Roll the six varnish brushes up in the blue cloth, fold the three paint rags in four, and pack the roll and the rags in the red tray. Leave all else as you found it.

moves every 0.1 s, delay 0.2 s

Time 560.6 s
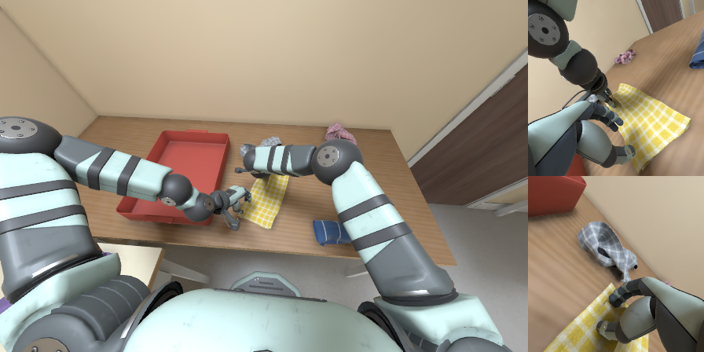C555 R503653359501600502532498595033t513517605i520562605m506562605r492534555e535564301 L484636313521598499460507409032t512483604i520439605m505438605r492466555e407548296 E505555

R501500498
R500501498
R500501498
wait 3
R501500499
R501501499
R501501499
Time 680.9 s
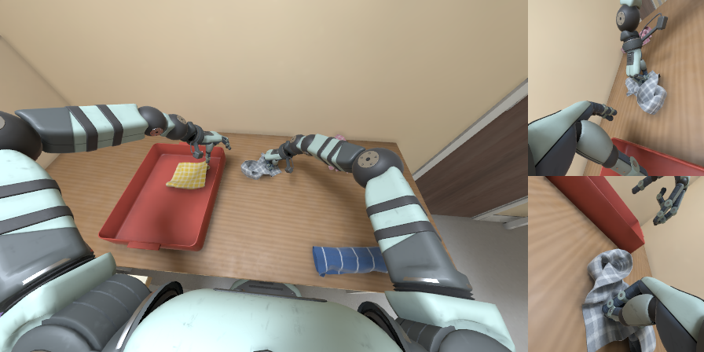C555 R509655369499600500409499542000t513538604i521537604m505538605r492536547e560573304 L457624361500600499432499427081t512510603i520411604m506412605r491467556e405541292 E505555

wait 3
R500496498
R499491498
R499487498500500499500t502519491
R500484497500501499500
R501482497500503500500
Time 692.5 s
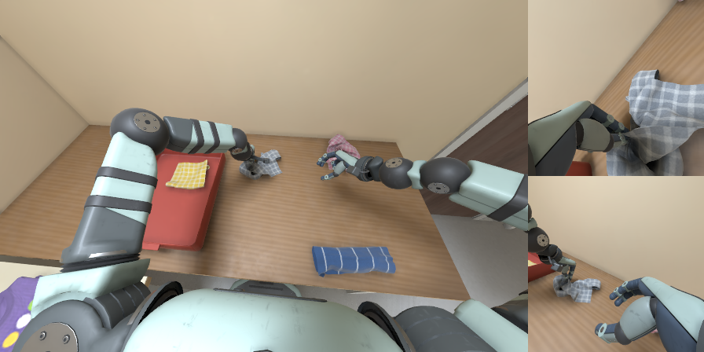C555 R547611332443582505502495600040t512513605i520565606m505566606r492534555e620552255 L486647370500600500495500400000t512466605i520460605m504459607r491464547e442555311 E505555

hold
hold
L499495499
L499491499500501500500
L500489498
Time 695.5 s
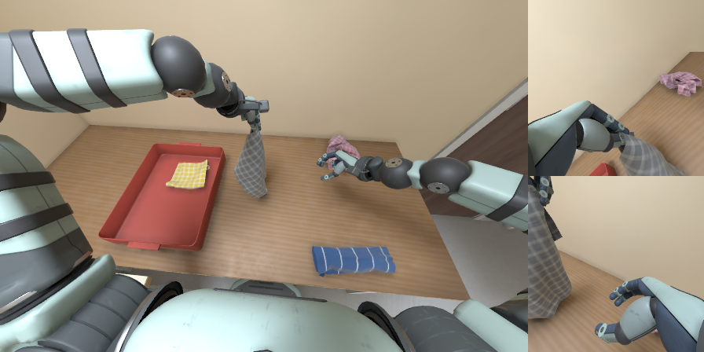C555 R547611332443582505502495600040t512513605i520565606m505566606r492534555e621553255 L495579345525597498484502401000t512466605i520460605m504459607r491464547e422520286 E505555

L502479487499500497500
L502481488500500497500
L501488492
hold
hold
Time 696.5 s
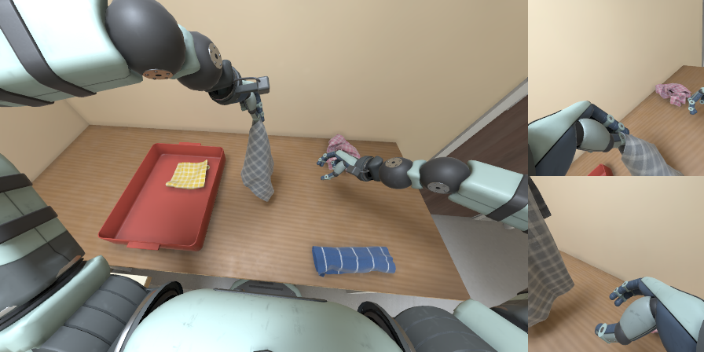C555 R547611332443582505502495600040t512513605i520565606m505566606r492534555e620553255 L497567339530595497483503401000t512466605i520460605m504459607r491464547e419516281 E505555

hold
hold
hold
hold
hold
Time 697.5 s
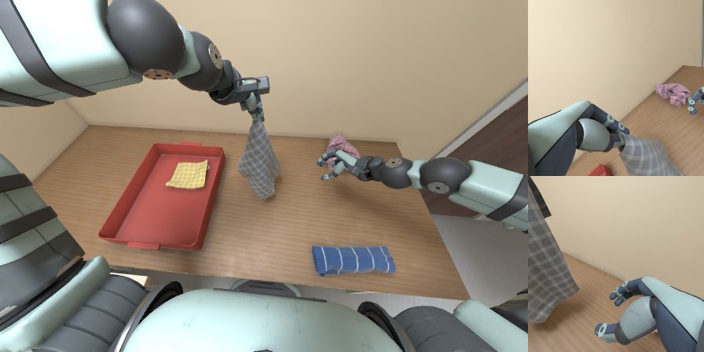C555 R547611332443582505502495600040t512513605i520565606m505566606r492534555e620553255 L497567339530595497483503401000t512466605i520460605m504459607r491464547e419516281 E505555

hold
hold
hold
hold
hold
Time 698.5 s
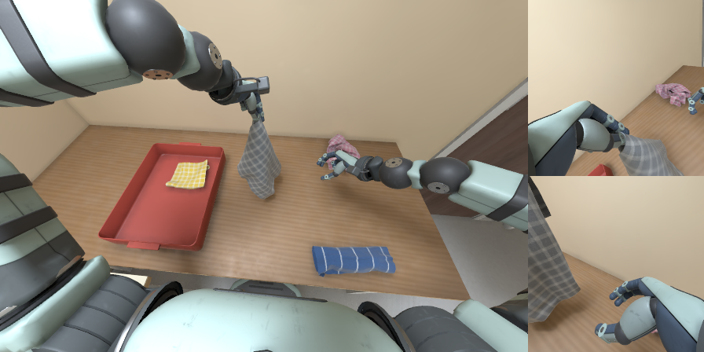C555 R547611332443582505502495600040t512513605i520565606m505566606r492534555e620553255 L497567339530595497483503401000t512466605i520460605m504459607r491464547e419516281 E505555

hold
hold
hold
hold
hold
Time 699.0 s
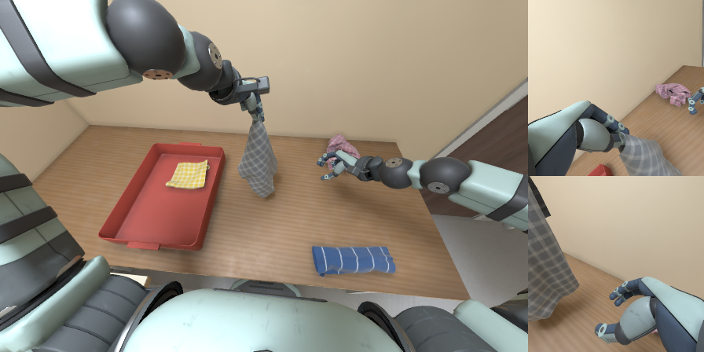C555 R547611332443582505502495600040t512513605i520565606m505566606r492534555e620553255 L497567339530595497483503401000t512466605i520460605m504459607r491464547e419516281 E505555

hold
hold
hold
hold
hold
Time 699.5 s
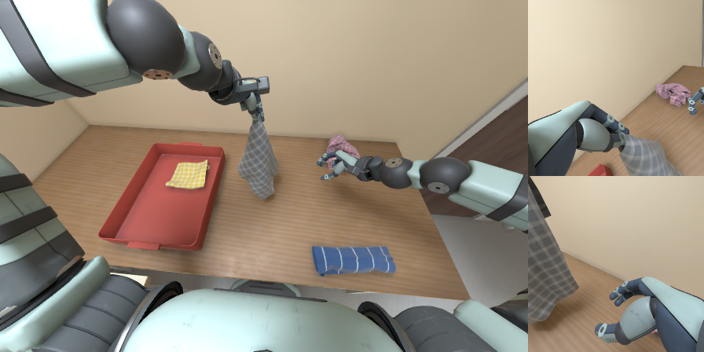C555 R547611332443582505502495600040t512513605i520565606m505566606r492534555e620553255 L497567339530595497483503401000t512466605i520460605m504459607r491464547e419516281 E505555

hold
hold
hold
hold
hold
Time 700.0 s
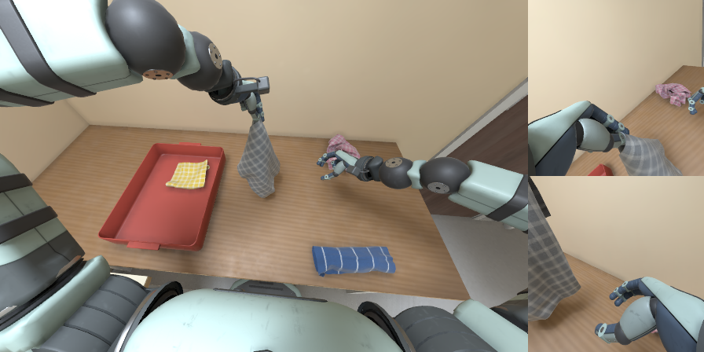C555 R547611332443582505502495600040t512513605i520565606m505566606r492534555e620553255 L497567339530595497483503401000t512466605i520460605m504459607r491464547e419516281 E505555

hold
hold
hold
hold
hold
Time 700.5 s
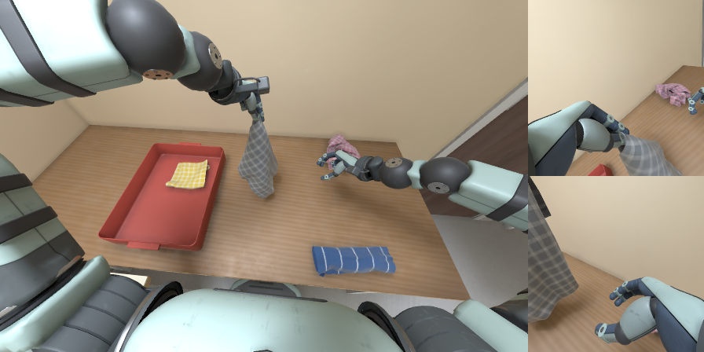C555 R547611332443582505502495600040t512513605i520565606m505566606r492534555e620553255 L497567339530595497483503401000t512466605i520460605m504459607r491464547e419516281 E505555

R498500497501502502500 L499497500498497499500
R496501496502504505500 L499495501497493498500
R496502495502505506500 L500493502496491498500
R496501494502506507500 L500493502495490499500
R495501494502506507500 L499493502495490499500
R494502495502506507500 L499493502495489498500
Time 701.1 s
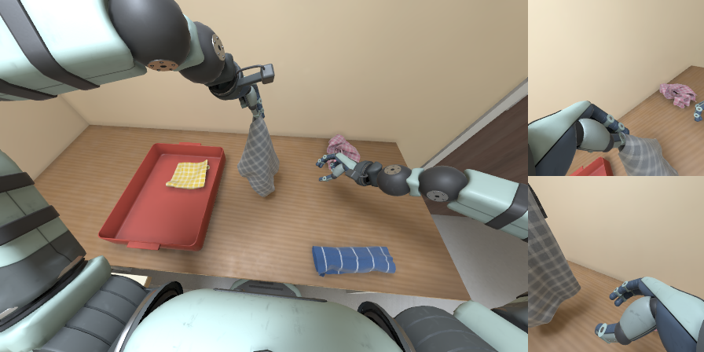C555 R546612331438577511509493599040t512513605i520565606m505566606r492534555e622555254 L497565340533594496494498400000t512466605i520460605m504459607r491464547e421515281 E505555

R494502494503507508500 L499493502495489498500
R494502494503507508500 L499493503495489498500
R494502494503507508500 L499492503494488498500
R493502494503507508500 L499492503494488498500
R493502494503507509500 L498492503494488498500
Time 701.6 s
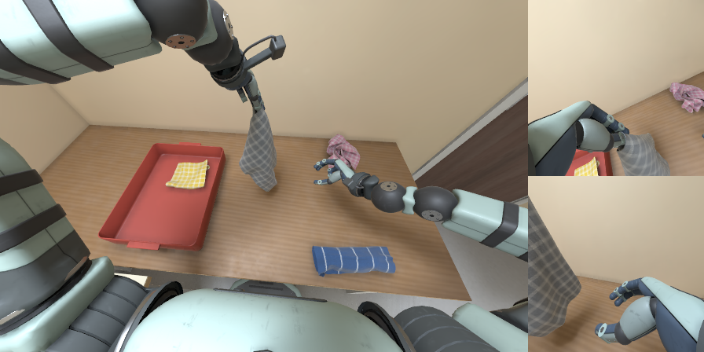C555 R543613329429567523523491597040t512513605i520565606m505566606r492534555e623561251 L497561342537593494514487402000t512466605i520460605m504459607r491464547e427512280 E505555

R493503493503508509500 L498492503494487498500
R493503493503508509500 L499491503494487498500
R492502494503508509500 L499491502494487498500
R492502494504507509500 L499492502494487498500e520494496
R493502494504507509500 L499492503494487498500e522493494
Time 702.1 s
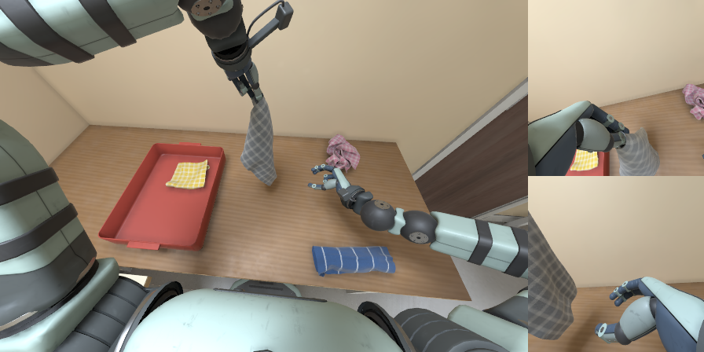C555 R539614326424553537538491592040t512513605i520565606m505566606r492534555e624567252 L497557344542590492537475410000t512466605i520460605m504459607r491464547e436510280 E505555

R493502494503508509500 L499491503494488498500e523495495
R493501494503508509500 L498492503494488498500e523498497
R493502495504508509500e484531525 L498493503494488498500e523499498
R493503496504507508500e478529531 L499493503495488498500e524499497
R493503496503507508500e475528531 L499493502495489498500e523500497
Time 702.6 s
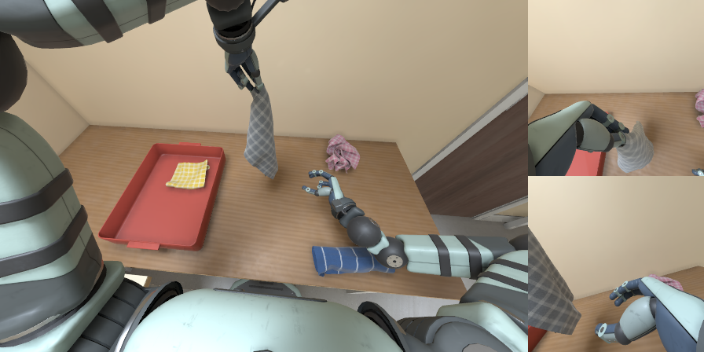C555 R535615324422537551552493585040t512513605i520565606m505566606r492534555e620579261 L498553346547588493556464425000t513465605i520460605m504459607r491464547e447507278 E505555

R493502495503507508500e481539510 L499493501495490498500e523502498
R493501494503507507500e488551487 L498493501495490499500e523504500
R495501494503507507500e489552475 L499494501496490499500e523506502
R496501494502506506500e488546473 L499494501496491498500e522507503
R496502495502506505500e487539474 L499495502496492498500m499512493e520507502
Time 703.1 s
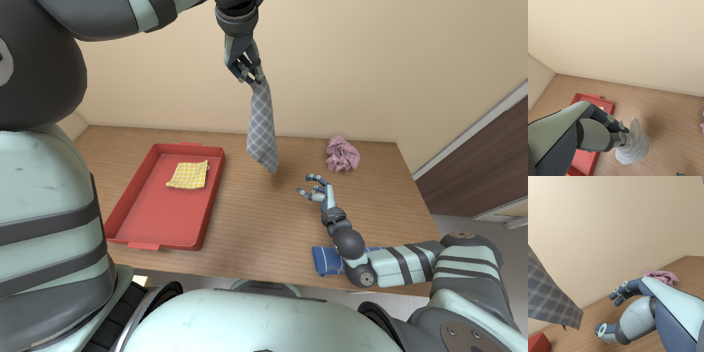C555 R532616322425523562563497578040t512513605i520565606m505566606r492534555e610600267 L498549348551586494568456442000t513465605i520460605m504460606r491464547e460508276 E505555

R498501497501504503500e491523483 L498497501498495499500
hold
hold
hold
hold
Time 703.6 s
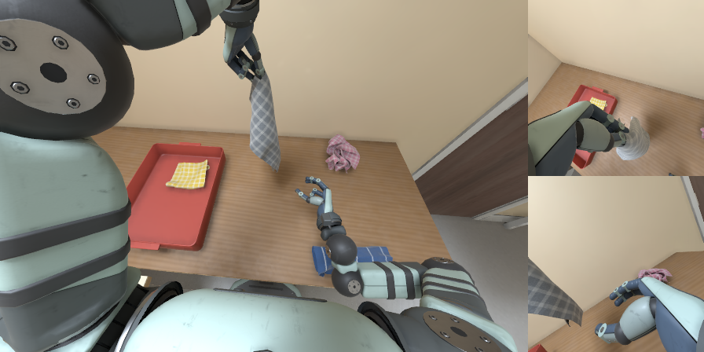C555 R531617321428518567568500573040t512513605i520565606m505566606r492534555e605616257 L498547349553585496573452451000t513465605i520460605m506460607r491464547e467510276 E505555

hold
hold
hold
hold
L499499499
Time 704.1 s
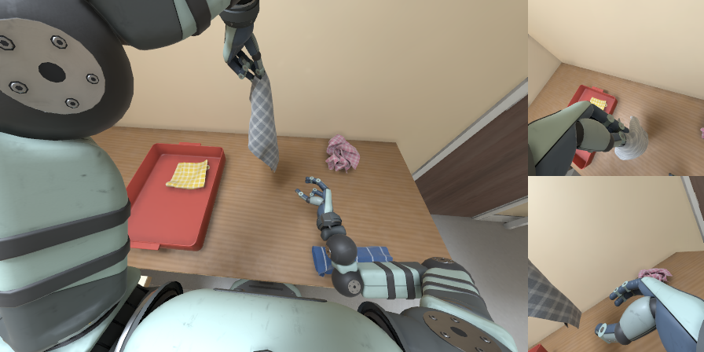C555 R531617321428518567568500573040t512513605i520565606m505566606r492534555e605616257 L498547349553585496573452451000t513465605i520460605m506460607r491464547e466510276 E505555

hold
hold
hold
hold
hold
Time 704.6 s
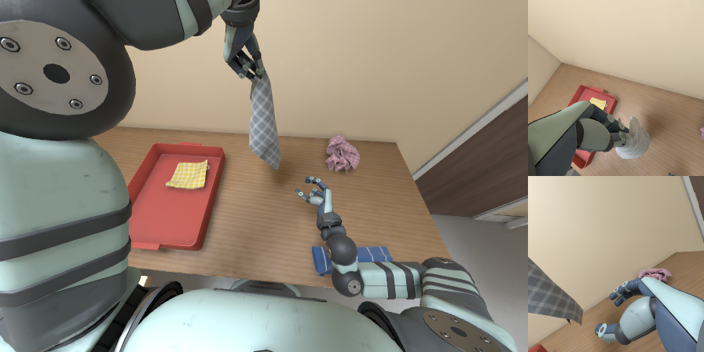C555 R531617321428518567568500573040t512513605i520565606m505566606r492534555e605616257 L498547349553585496573452451000t513465605i520460605m506460607r491464547e467510276 E505555

hold
hold
hold
hold
hold
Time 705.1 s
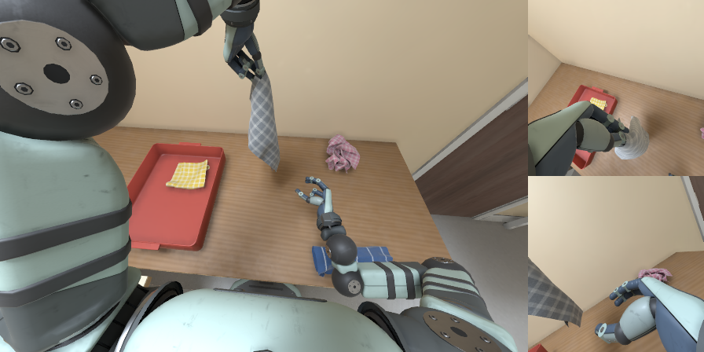C555 R531617321428518567568500573040t512513605i520565606m505566606r492534555e605616257 L498547349553585496573452451000t513465605i520460605m506460607r491464547e467510276 E505555

hold
hold
hold
hold
R494501503501502501500t500501500i500498500m500498500e492510500
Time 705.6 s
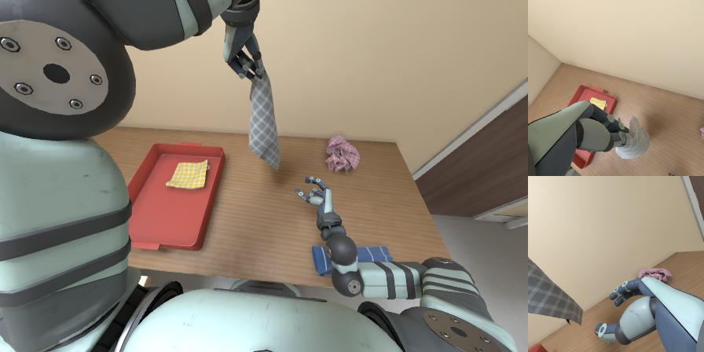C555 R531617321428518567568500573040t512513605i520565606m505566606r492534555e605616257 L498547349553585496573452451000t513465605i520460605m506460607r491464547e467510276 E505555

R490503507502503502500t500504500m500497499e483518500
R488504509502504502500t501510498i499495499m500494498r500500498e479521500
R487504510502505502500t500502500i500498500m500499500r500499500e476521499
R486504511503505502500t500498500i500501500m500501500r500500501e473521498
R486505512503505502500r500500501e473520497
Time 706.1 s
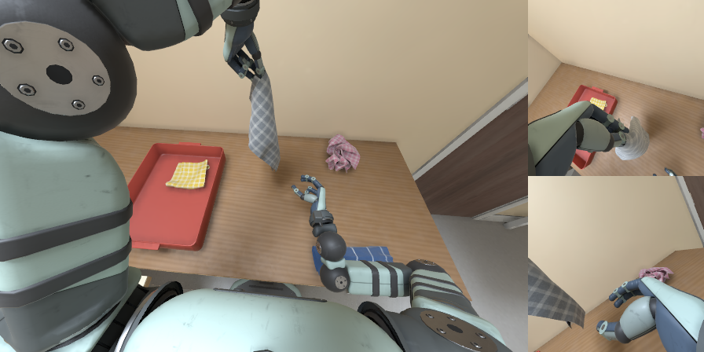C555 R527618324431514571572500570030t513519604i520562605m505561604r492534555e599623257 L498547349553585496573452451000t513465605i520460605m506460607r491464547e467510276 E505555

R486505512503506502500e472519497
R486505512503506502500e471517496
R486505512503505502500e472515495
R487505511502504502500e474513495
R489504509502504502500e476510497
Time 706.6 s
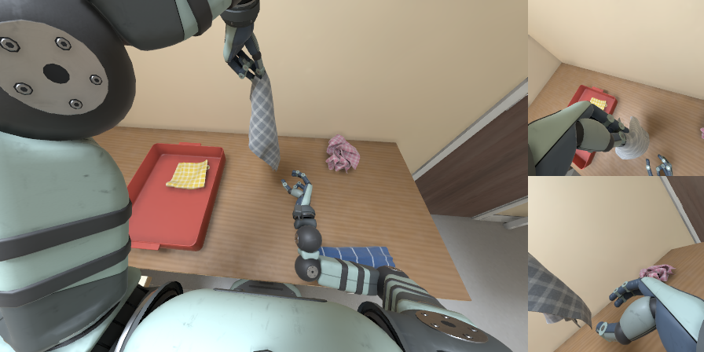C555 R520621332438507578578500562036t513515604i520564605m505563605r492534556e584634255 L498547349553585496573452451000t513465605i520460605m506460607r491464547e467510276 E505555

R491503508502504502500e479507499
R494502504e487504500
Re496501500
R500499499
hold
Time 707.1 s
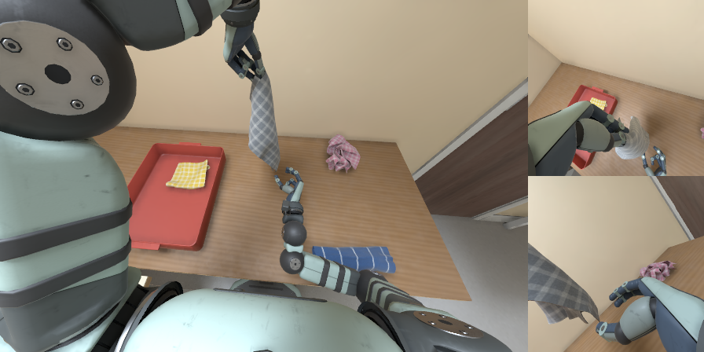C555 R516623336443503582582500557036t513515604i520564605m505563605r492534556e572639253 L498547349553585496573452451000t513465605i520460605m506460607r491464547e467510276 E505555

hold
hold
R497499502
R495499504e492502499
R495500505e490504496
R494500505e490503498
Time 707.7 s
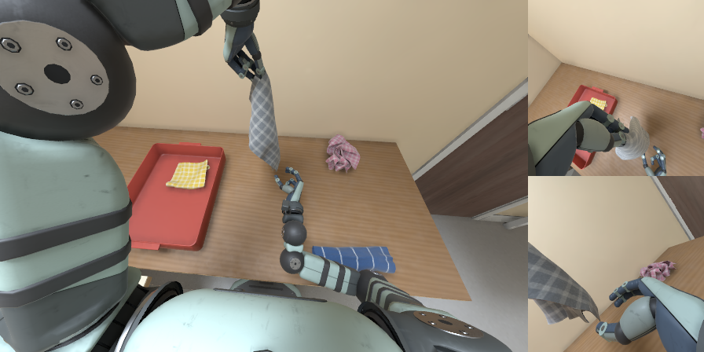C555 R516623337443503582582500557036t513515604i520564605m505563605r492534556e572639254 L498547349553585496573452451000t513465605i520460605m506460607r491464547e467510276 E505555

R494499505e490502500
R494499505500501500500e490502500
R494500505e490502499
R495500504e492501498
R497500502e496501499
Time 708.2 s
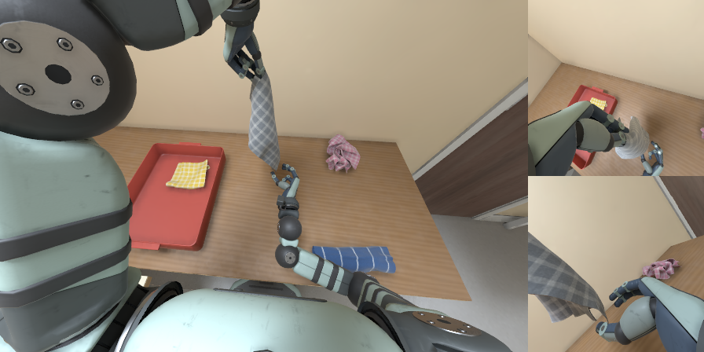C555 R513623340443503582582500557036t513515604i520564605m505563605r492534556e567640252 L498547349553585496573452451000t513465605i520460605m506460607r491464547e467510276 E505555

hold
hold
hold
hold
R500499499t500503500i500497500m500498500
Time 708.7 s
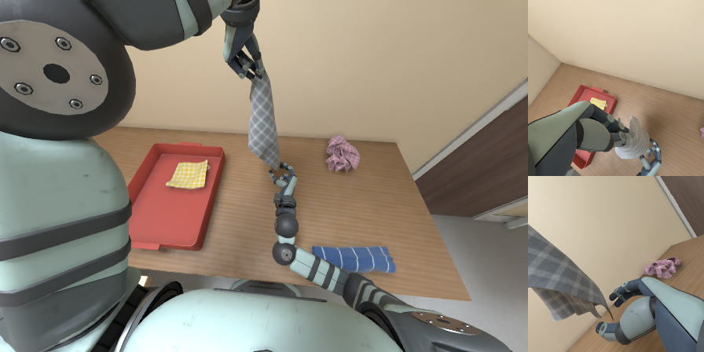C555 R511623342443503582582500557036t513515604i520564605m505563605r492534556e564641252 L498547349553585496573452451000t513465605i520460605m506460607r491464547e467510276 E505555

Rt500505500i500495500m500496500
Rt500505500i500495500
Rt500505500i500495500m500496500
Rt500504500i500495500m500496500
Rt500504500i500495500m500496500
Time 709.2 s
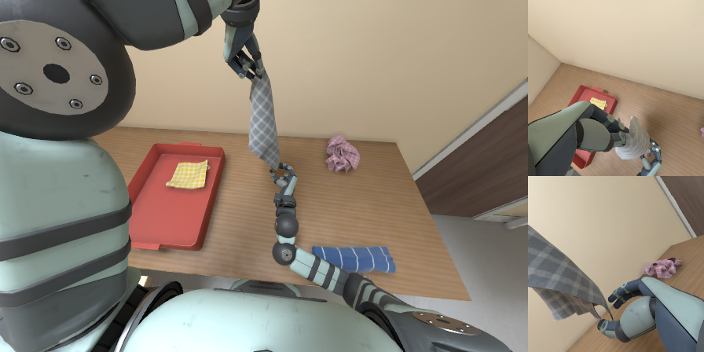C555 R511623342443503582582500557027t513520604i520559605m505560605r492534556e564641252 L498547349553585496573452451000t513465605i520460605m506460607r491464547e467510276 E505555

Rt500504500i500495500m501496500
Rt500504500i500495500m501496500
Rt500504500i500495500m500496500
Rt500504500i500494500m500496500
Rt500504500i500494500m500496500
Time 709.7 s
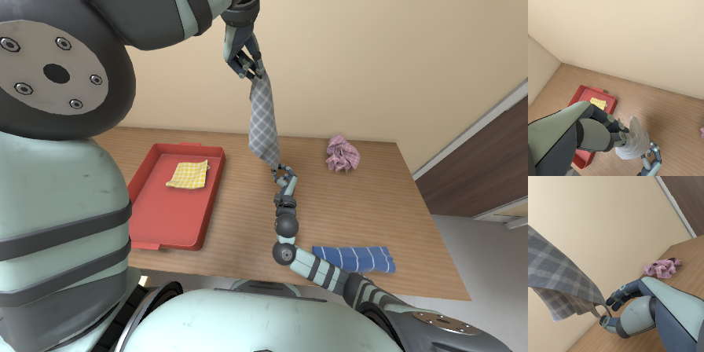C555 R511623342443503582582500557015t513526604i520551606m506553605r492534556e564641252 L498547349553585496573452451000t513465605i520460605m506460607r491464547e467510276 E505555

Rt500504500i500494500m500496500
Rt500504500i500494499m500495500
Rt500504500i500494499m500495500
Rt500505500i500495499m500495500
Rt500505500i499496499m500495500
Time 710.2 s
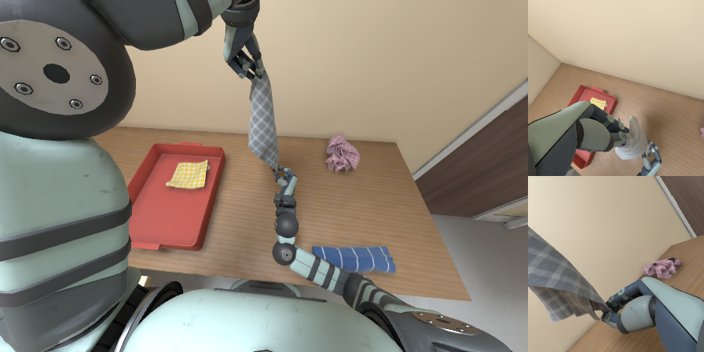C555 R511623342443503582582500557001t513531605i520543605m505547605r492534556e564641252 L498547349553585496573452451000t513465605i520460605m506460607r491464547e467510276 E505555

Rt500507500m500495500
Rt500503499m500494499
Rt501510497i498494498m499495498
Rt502518493i497491496m499492495r500500498
Rt503526490i495489495m498490494
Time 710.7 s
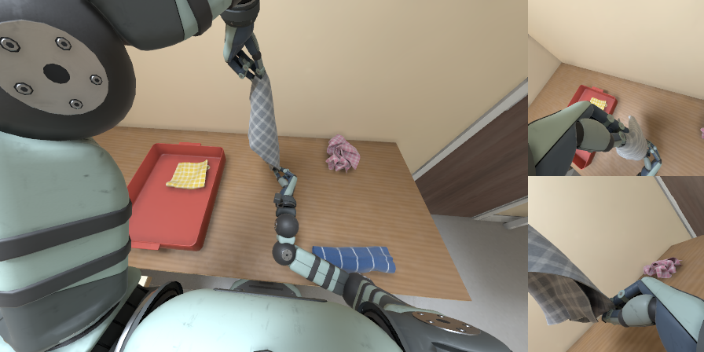C555 R511623342443503582582500557000t512531606i521541605m506542606r492534556e564641252 L498547349553585496573452451000t513465605i520460605m506460607r491464547e467510276 E505555

Rt503526489m498490494r500500497
hold
Rr500500498
Rr500500498
Rr500500498
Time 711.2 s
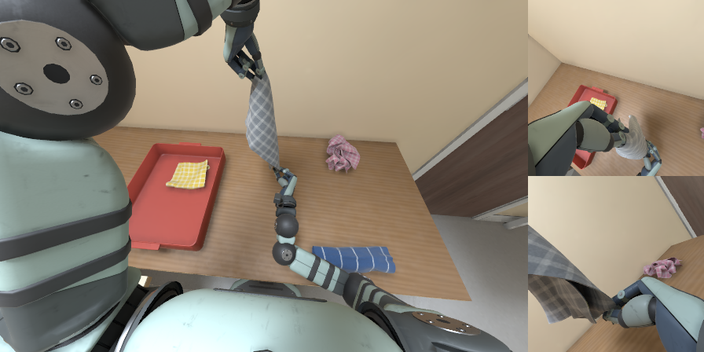C555 R511623342443503582582500557000t513534605i522539605m507542605r492534552e564641252 L498547349553585496573452451000t513465605i520460605m506460607r491464547e467510276 E505555

Rr500500498
Rr500500498
Rr500501498
Rr500501498
hold
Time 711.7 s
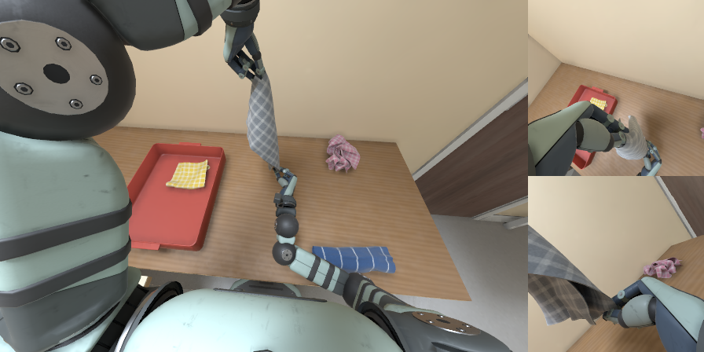C555 R511623342443503582582500557000t512534605i522539605m507542605r492534549e564641252 L498547349553585496573452451000t513465605i520460605m506460607r491464547e467510276 E505555

Rr500501499
hold
Rr500501499
hold
hold
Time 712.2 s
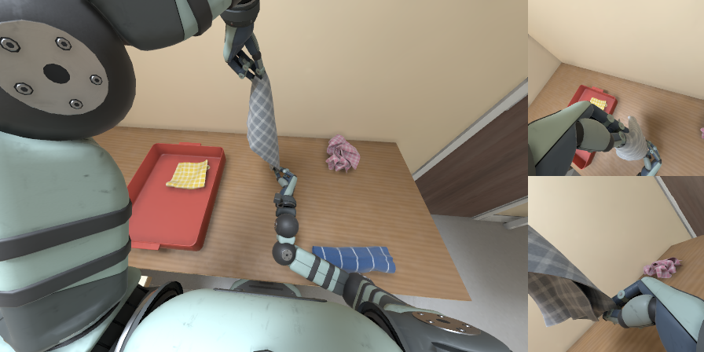C555 R511623342443503582582500557000t512534605i522539605m507542605r492535547e564641252 L498547349553585496573452451000t513465605i520460605m506460607r491464547e467510276 E505555

hold
hold
hold
hold
hold
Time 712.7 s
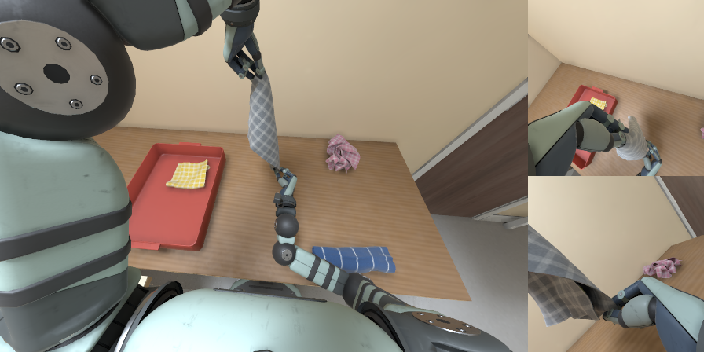C555 R511623342443503582582500557000t512534605i522539605m507542605r492536547e564641252 L498547349553585496573452451000t513465605i520460605m506460607r491464547e467510276 E505555

hold
hold
hold
hold
hold
hold
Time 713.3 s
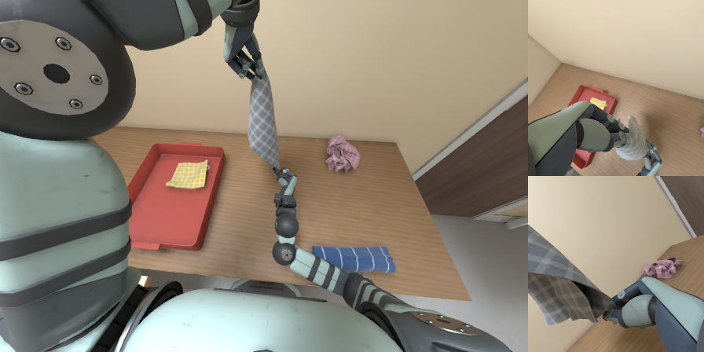C555 R511623342443503582582500557000t512534605i522539605m507542605r492536547e564641252 L498547349553585496573452451000t513465605i520460605m506460607r491464547e467510276 E505555

hold
R507497499500498495500 L498501499
R515494498501496490500 L496502499501500499500
R519493498501496487500 L496502499502499499500
R518493499501496487500 L496502499503499499500
R518491499501496487500 L496503499503499499500
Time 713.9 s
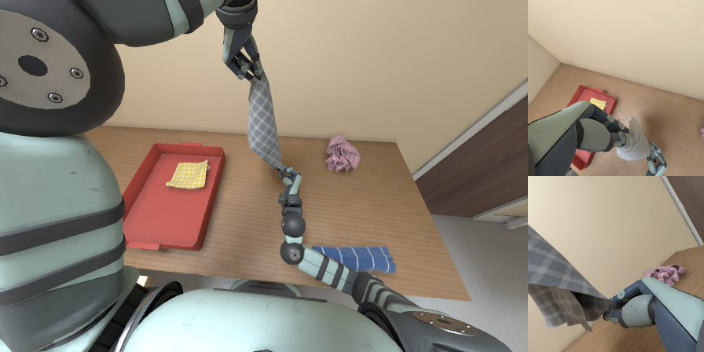C555 R516622341441509580580492560000t512534605i522539605m507542605r492536547e570640252 L497548349554584497572452450000t513465605i520460605m506460607r491464547e465509276 E505555

R518490499501495486500 L495503499503500499500
R518489499501495485500e533484500 L495503499503500499500
R518488500501495485500 L495503499504499499500
R518487500501495485500 L494504499504499499500
R518486500501495484500 L494505500503499499500
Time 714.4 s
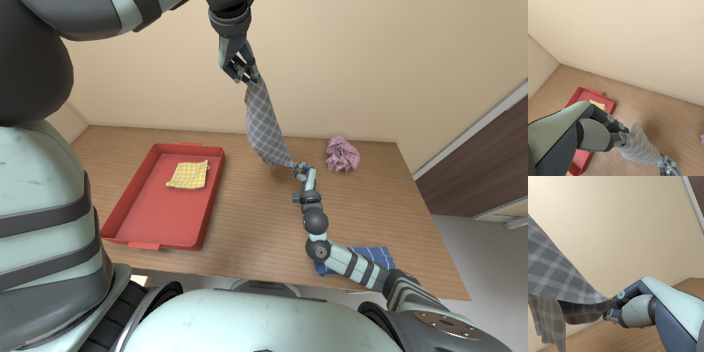C555 R526617341439524575569471566000t512534605i522539605m507542605r492536547e588632253 L495550350555583502572454448000t513465605i520460605m506460607r491464547e457508277 E505555

R516485500501494484500 L495506500503499499500
R515484501501494484500 L495506500504500499500
R514483501501494483500 L494506500504500499500
R513482501501494482500 L493507499503499498500
R511481501501494482500e523465498 L493507499503499498500
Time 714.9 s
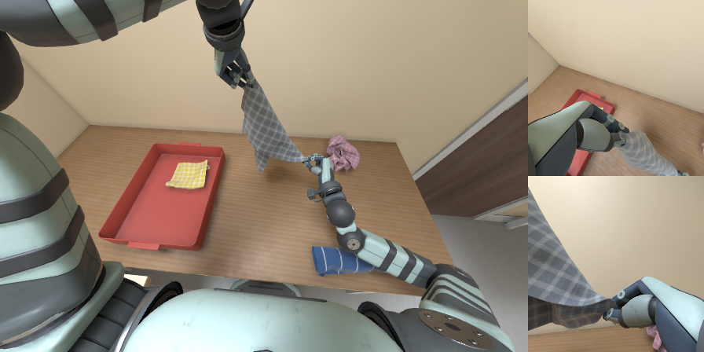C555 R536610342441541570550451571000t512534605i522539605m507542605r492536547e606617254 L492553351557582508572456446000t513465605i520460605m506460607r491464547e447507277 E505555

R509480502501494482500 L494507500504499499500
R507480502501493482500 L494508500504499499500
R505480502501493482500 L494508500504499499500
R502480502501494482500 L494508500504499499500
R500480503501496482500 L493509500504500498500
